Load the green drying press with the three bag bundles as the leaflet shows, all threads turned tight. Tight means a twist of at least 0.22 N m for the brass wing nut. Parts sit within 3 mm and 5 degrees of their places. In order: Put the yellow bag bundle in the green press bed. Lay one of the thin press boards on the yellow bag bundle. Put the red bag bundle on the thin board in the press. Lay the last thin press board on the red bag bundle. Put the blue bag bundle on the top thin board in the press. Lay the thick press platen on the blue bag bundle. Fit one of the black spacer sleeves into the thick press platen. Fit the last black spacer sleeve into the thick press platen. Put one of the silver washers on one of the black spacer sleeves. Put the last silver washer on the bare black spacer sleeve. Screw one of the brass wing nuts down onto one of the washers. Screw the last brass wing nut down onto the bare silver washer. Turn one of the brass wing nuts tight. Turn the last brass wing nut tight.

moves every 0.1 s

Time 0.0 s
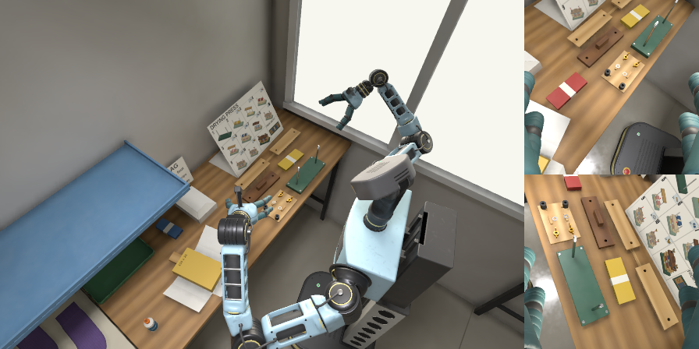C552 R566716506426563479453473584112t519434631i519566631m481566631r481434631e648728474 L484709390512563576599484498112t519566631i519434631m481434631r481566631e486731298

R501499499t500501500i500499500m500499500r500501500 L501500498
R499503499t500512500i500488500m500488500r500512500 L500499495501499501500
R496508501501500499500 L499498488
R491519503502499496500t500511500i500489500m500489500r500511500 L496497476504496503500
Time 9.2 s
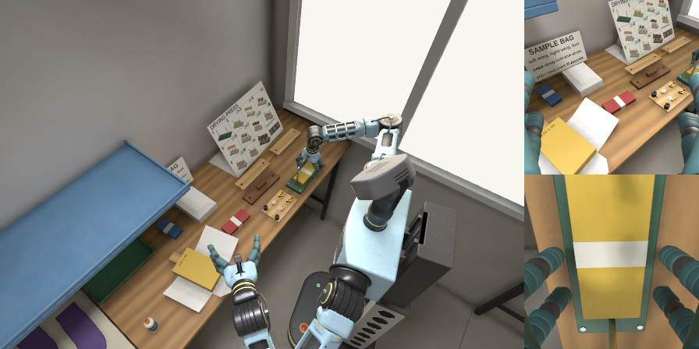C552 R549792499497600505420495560070t519457630i519543631m481543631r481457631e625721491 L476706352477532592597501524112t519566631i519434631m481434631r481566631e514754272

R502471498514500509500e522499490
R502472498515500510500e522499489
R501473498515500510500e521498489 L501499499
R501477498512500508500e516499491
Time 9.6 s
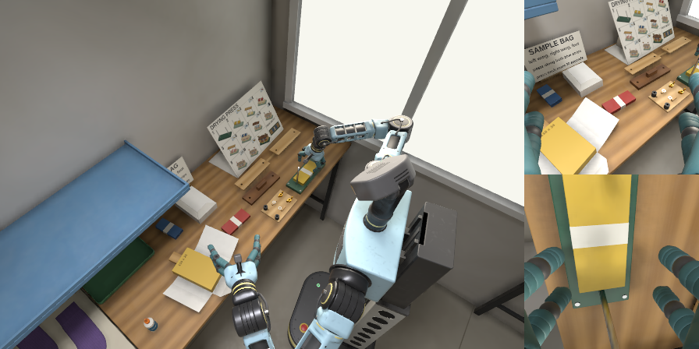C552 R549783499486597522422476558070t519457630i519543631m481543631r481457631e633721487 L476705352477532592597501524112t519566631i519434631m481434631r481566631e514753271

R501482498508500506500
R501489499
R501495500
hold
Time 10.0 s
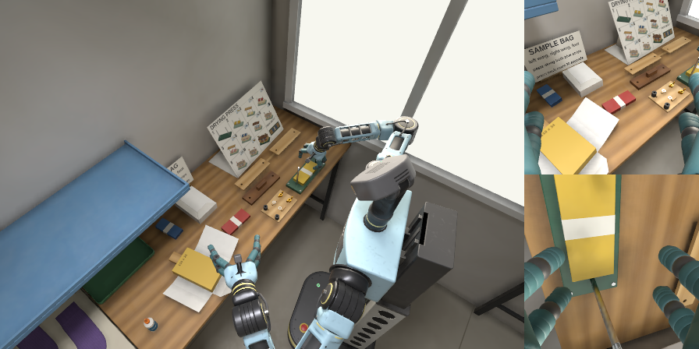C552 R549778499481594528424467556070t519457630i519543631m481543631r481457631e636720485 L476706352477532592597501524112t519566631i519434631m481434631r481566631e514753272

hold
hold
B500499500
B498491500
B494478500
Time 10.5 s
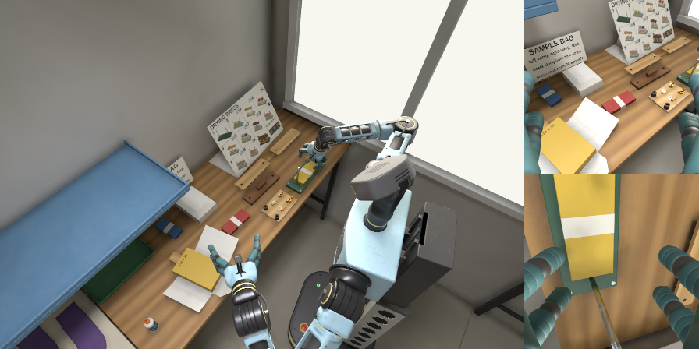C552 R549778499481594529423468556070t519457630i519543631m481543631r481457631e637720486 L476706352477532592597501524112t519566631i519434631m481434631r481566631e514753273

B492468500
B492468500
B495479500
hold
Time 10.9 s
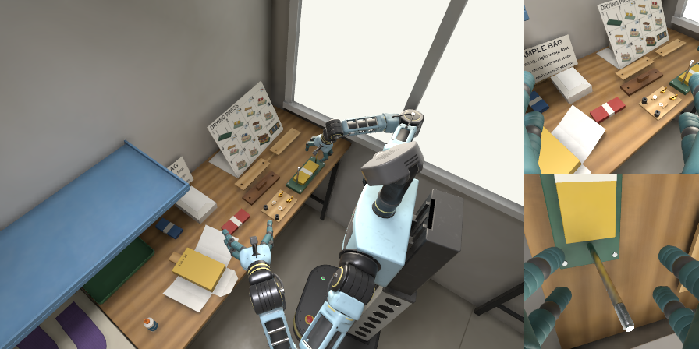C552 R559779511480594528424468556070t519457630i519543631m481543631r481457631e644720496 L486705365477533591597502524112t519566631i519434631m481434631r481566631e522753282

hold
hold
hold
hold
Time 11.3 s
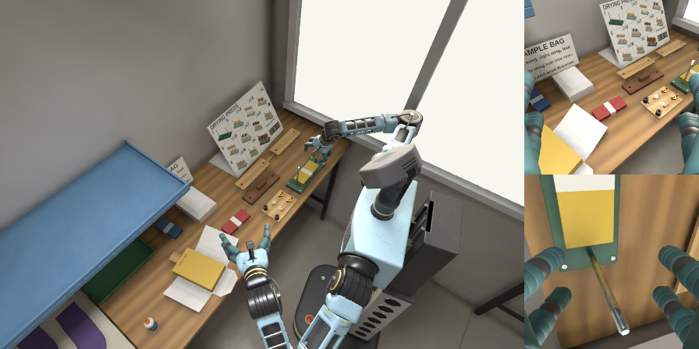C552 R556778509481594529423468555070t519457630i519543631m481543631r481457631e644720496 L484706361477532592597501524112t519566631i519434631m481434631r481566631e522753282

hold
hold
hold
hold
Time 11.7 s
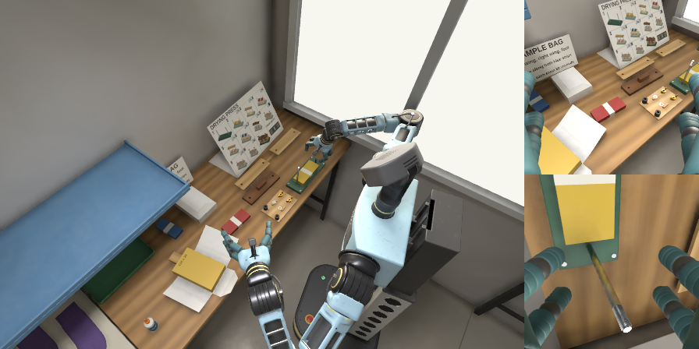C552 R557778510481594528423468556070t519457630i519543631m481543631r481457631e644720496 L484706363477533592597501524112t519566631i519434631m481434631r481566631e522753282

hold
hold
R501493500
R500485500500502500500t500498501i500501500m500501500r500498500
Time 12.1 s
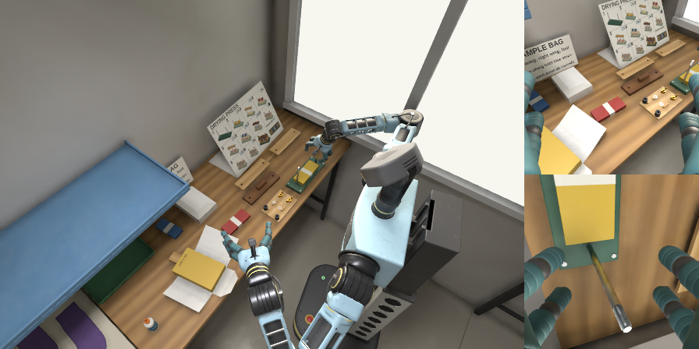C552 R557778510481594528423468556070t519457630i519543631m481543631r481457631e644720496 L485705362477532592597501524112t519566631i519434631m481434631r481566631e522753282

R500473500497510502500
R499465501494519504500
R496462504492528507500i500501500m500501500
R492466509491533508500
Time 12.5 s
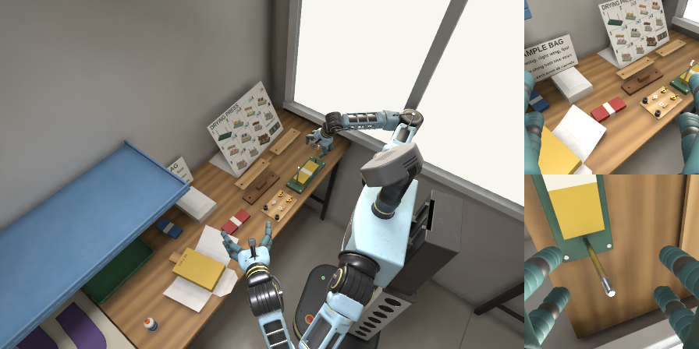C552 R557767510482595526436468570072t519455631i519544631m481544631r481456631e643720497 L484705362477532592597501524112t519566631i519434631m481434631r481566631e522753282

R487477514492535509500
R483488518492536509500
R482499519493536509500
R483506519494536510500
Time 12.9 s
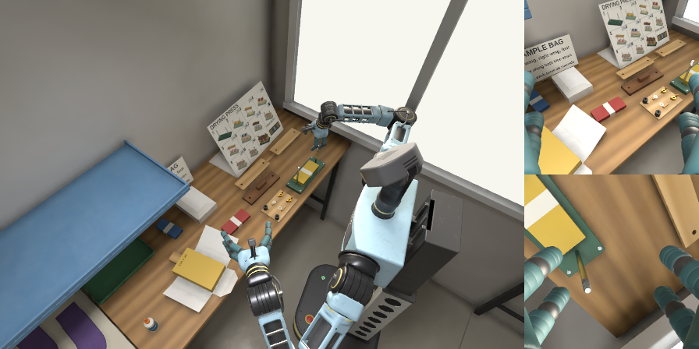C552 R551762516483596524475472593073t519455631i519544631m481544631r481456631e636720500 L484706362477532592597501524112t519566631i519434631m481434631r481566631e522753282

R484511517495536510500
R486513516495536511500
R486515515495536511500
R487515514494536511500
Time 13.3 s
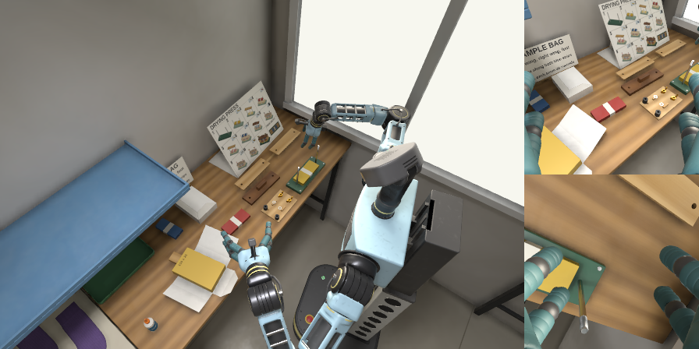C552 R546766522482595525519478596073t519455631i519544631m481544631r481456631e632720502 L484705362477532592597501524112t519566631i519434631m481434631r481566631e522753282

R487515514494536510500
R487515514494535510500
R488515514494535510500
R488515514494536510500
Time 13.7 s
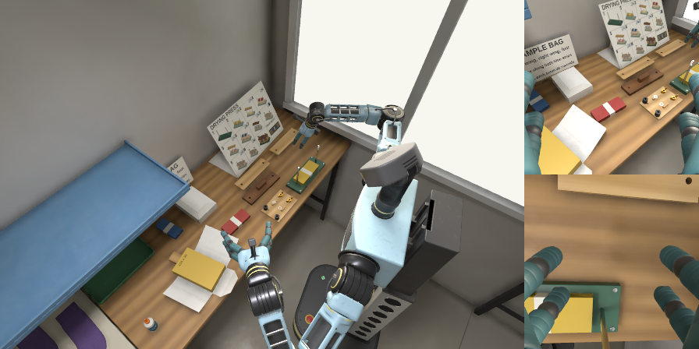C552 R541771527482595525559490580073t519455631i519544631m481544631r481456631e627721504 L484705362477532592597501524112t519566631i519434631m481434631r481566631e522753282

R488514514493536510500
R487515513493536510500
R487515514493536510500
R487515514492536509500
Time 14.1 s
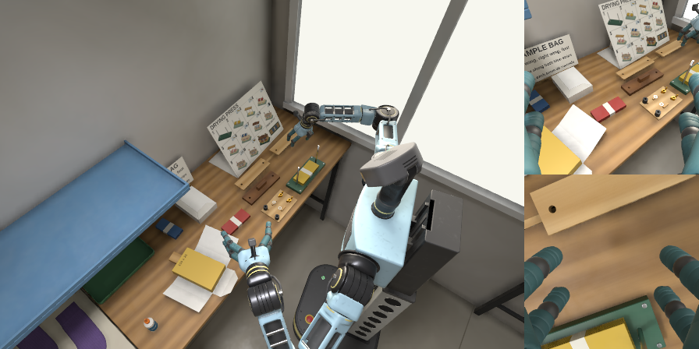C552 R536777532482595525587504549073t519455631i519544631m481544631r481456631e622722506 L484705362477532592597501524112t519566631i519434631m481434631r481566631e522753282

R486515514491536507500e479502505
R486515515490536505500e474502505
R485515515489535503500e470502504
R485516516488535502500
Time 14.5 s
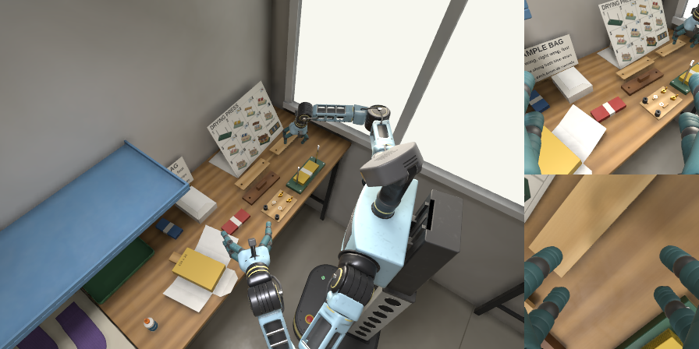C552 R531782537485597520599514507073t519455631i519544631m481544631r481456631e614723507 L485706362477532592597501524112t519566631i519434631m481434631r481566631e522754282

R485516517487535500500
R484518518487535498500
R482519520487535496500
R481520520488533495500
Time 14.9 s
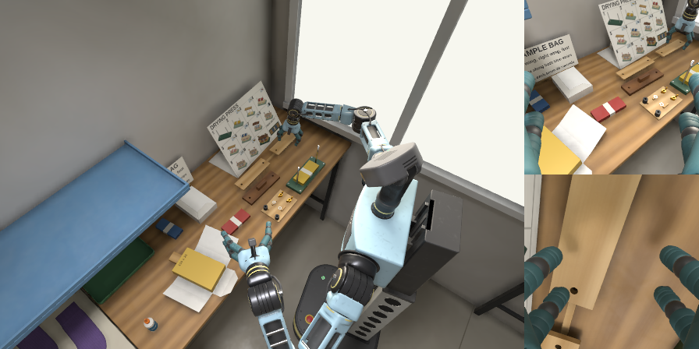C552 R526789544493599509593509464073t519455631i519544631m481544631r481456631e599726507 L485705362477533592597501524112t519566631i519434631m481434631r481566631e522753282

R483518517491527495500
R487514513494519496500
R493508507497511497500
hold
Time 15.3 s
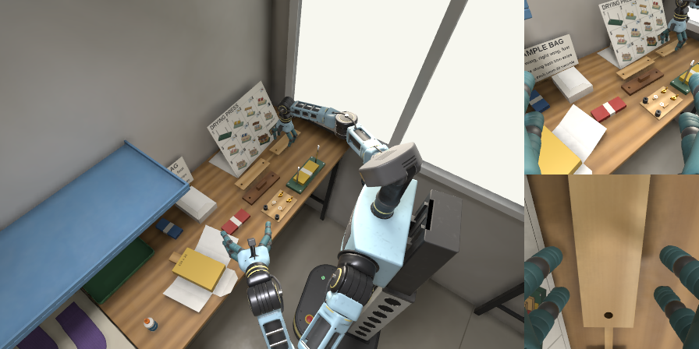C552 R521794549500600500580500440073t519455631i519544631m481544631r481456631e582729503 L484706363477533592597501524112t519566631i519434631m481434631r481566631e522754282

R500501500
hold
hold
hold
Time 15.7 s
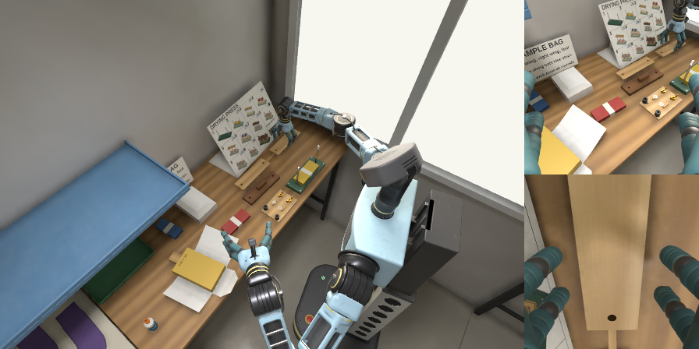C552 R521795549500600500579500439073t519455631i519544631m481544631r481456631e581729502 L484705362477532592597501524112t519566631i519434631m481434631r481566631e522754282

R500503499
R500508499
R500513499501499501500
R500515499t500504500i500495500m500495500r500505500
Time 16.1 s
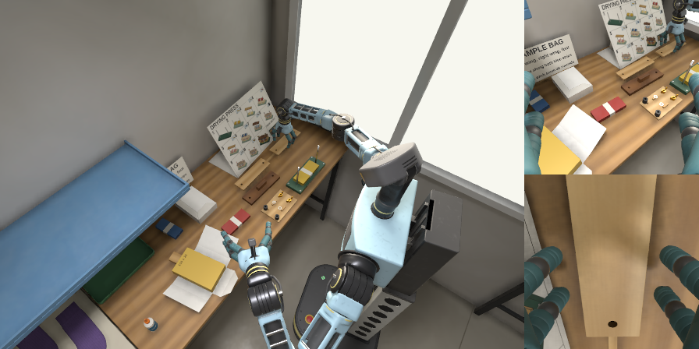C552 R520798549500600500580500440073t519455631i519544631m481544631r481456631e580730502 L484705362477532592597501524112t519566631i519434631m481434631r481566631e522754282

R501513499
R501509499t500504500i500495500m500495500r500505500
R501505499t500504500i500495500m500495500r500505500
Rt500504500i500495500m500495500r500505500
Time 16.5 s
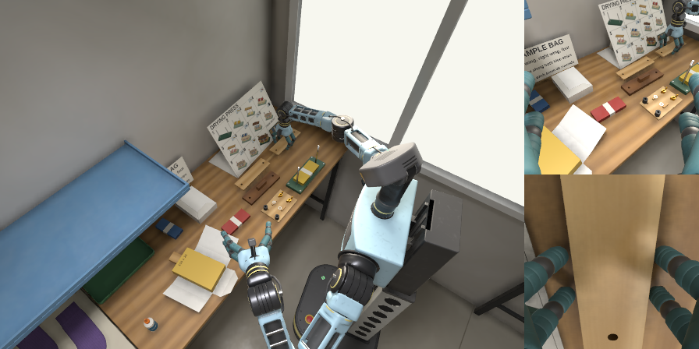C552 R520801549500600501580501440062t519460631i519539631m481538631r481461631e580732501 L484705362477532592597501524112t519566631i519434631m481434631r481566631e522754282

R501500499t500504500i500495500m500495500r500505500
Rt500505500i500495500m500495500r500505500
Rt500505500i500501500m500500499r500500501
Rt500503499i500495499m500495499r500506499
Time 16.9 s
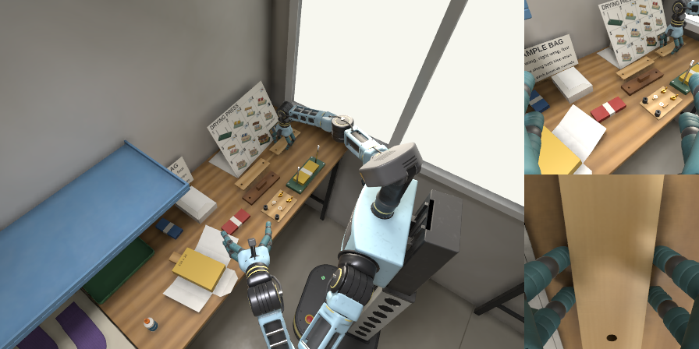C552 R520801549500600501580501440057t519464632i519537631m481537631r481463631e580732501 L484705362477532592597501524112t519566631i519434631m481434631r481566631e522754282

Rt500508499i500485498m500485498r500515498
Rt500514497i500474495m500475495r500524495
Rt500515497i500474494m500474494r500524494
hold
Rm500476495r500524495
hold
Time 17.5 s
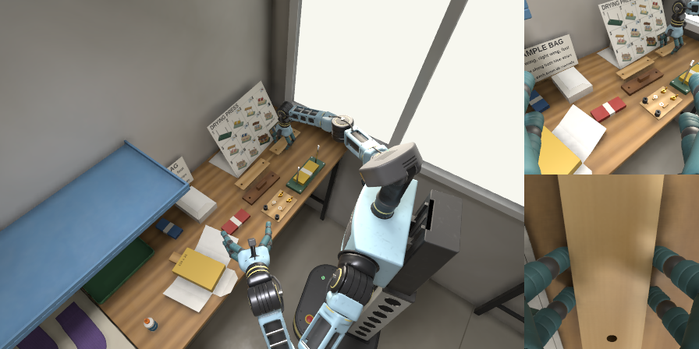C552 R520801549500600501580501440054t519465631i519535631m481535631r481465631e580732501 L484705362477532592597501524112t519566631i519434631m481434631r481566631e522754282

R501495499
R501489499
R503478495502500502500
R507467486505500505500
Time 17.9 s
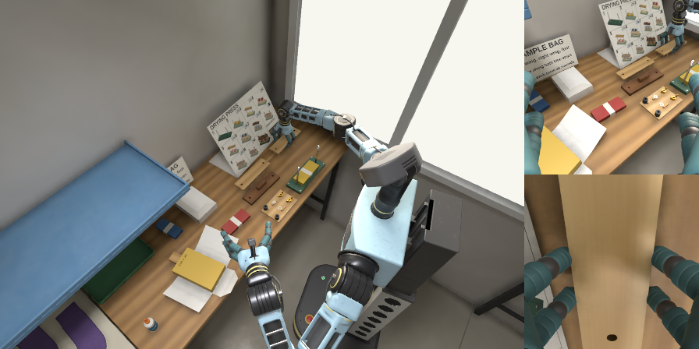C552 R520797548499600502580502440054t519465631i519535631m481535631r481465631e582731502 L484706363477533592597501524112t519566631i519434631m481434631r481566631e522754282

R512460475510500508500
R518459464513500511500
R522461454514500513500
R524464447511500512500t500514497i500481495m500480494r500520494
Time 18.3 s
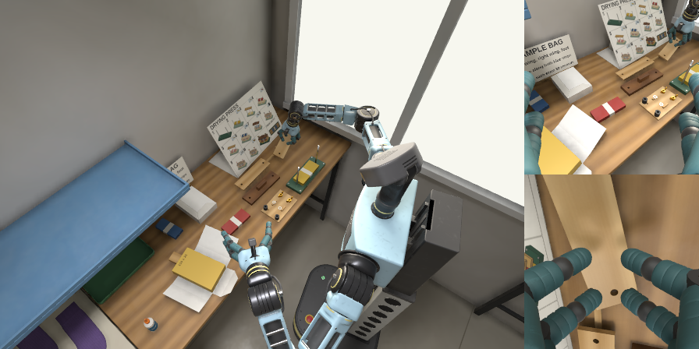C552 R526783537486597518578522442018t519479628i519513626m481514627r481486627e604725507 L485705362477532592597501524112t519566631i519434631m481434631r481566631e522754282

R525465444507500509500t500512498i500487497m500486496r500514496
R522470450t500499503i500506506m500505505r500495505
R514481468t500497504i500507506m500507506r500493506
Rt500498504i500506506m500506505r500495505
